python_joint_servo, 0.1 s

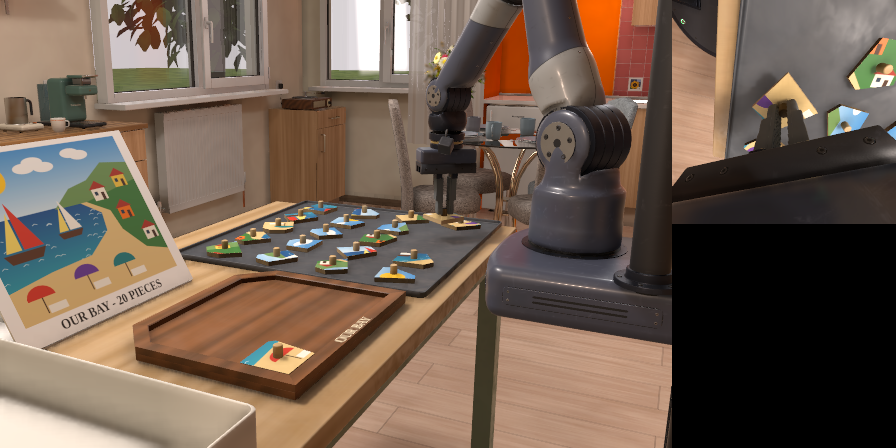R joints 31 27 116 0 38 26, 332 -160 71, -1 0 -100, 83 55 0, 11. Torso joints 505. Base. Camera -79 1138 376, 44 -87 -24, -89 -45 0
arm.servo_j([0.533, 0.464, 2.023, -0.001, 0.662, 0.450])
arm.gripper.move(0.011)
torso.move(0.505)
base.move(0.000, 0.000, 0.000)

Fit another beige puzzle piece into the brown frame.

arm.servo_j([0.363, 0.383, 2.099, -0.002, 0.667, 0.403])
arm.gripper.move(0.000)
